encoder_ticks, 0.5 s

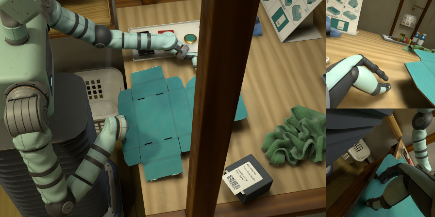R joints 7 30 -36 126 65 -83 -19, 294 -66 805, 20 2 -98, 4 100 3, 49, tips 13 8 105, 18 70 105, 3 70 105. L joints 40 16 -5 46 93 -40 9, 658 158 820, 20 -85 -49, -97 -23 1, 28, tips 13 -25 104, 17 -41 105, 4 -90 105. Torso joints 274. Base. Camera 309 -953 2082, 9 60 -79, 99 -17 -1
2123,2384,1636,3482,2788,1107,1833,49,13,8,105,18,70,105,3,70,105,2508,2234,1994,2573,3102,1597,2154,28,13,-25,104,17,-41,105,4,-90,105,274,0,0,2048

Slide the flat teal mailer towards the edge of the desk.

2124,2384,1635,3478,2788,1105,1835,48,14,9,105,18,70,105,3,69,105,2509,2234,1994,2572,3102,1597,2153,22,13,-32,104,17,-42,106,4,-90,105,274,0,0,2048
